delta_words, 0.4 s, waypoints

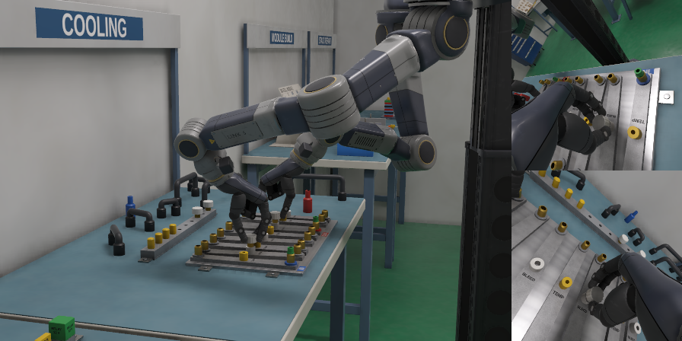R 48 388 1587, 0 100 0, -97 0 25, 17, tips 10 32 123, 24 62 125, 5 65 125, -11 43 56, -22 42 51. L -13 385 1388, -1 100 1, -91 0 -41, 16, tips 21 -33 123, 26 -64 126, 4 -63 125, -10 -43 56, -22 -41 51. Base. Camera 440, 0 18 98, 100 0 0

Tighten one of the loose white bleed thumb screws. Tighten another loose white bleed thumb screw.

R right 1 tipaway 0 close 14t508511497i499495498m500493497r500500500l501500500 L near 1 tipnear 1 close 14t494491497i498507498m501505498r500500500l501501501 B500500500
